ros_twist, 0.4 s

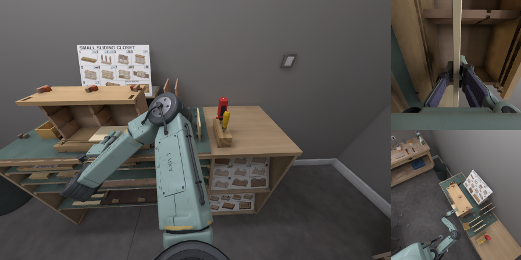R 721 334 128, 100 -1 1, -1 0 100, 8. Base. Camera 243 -5 509, 80 -4 -60, -6 -100 0

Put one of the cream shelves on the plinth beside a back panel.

twist: {linear: {x: 0.013, y: 0.000, z: 0.000}, angular: {x: 0.00, y: 0.00, z: 0.00}}
gripper: {position: 0.000}
cmd_vel: {linear: {x: 0.000, y: 0.000}, angular: {z: 0.000}}
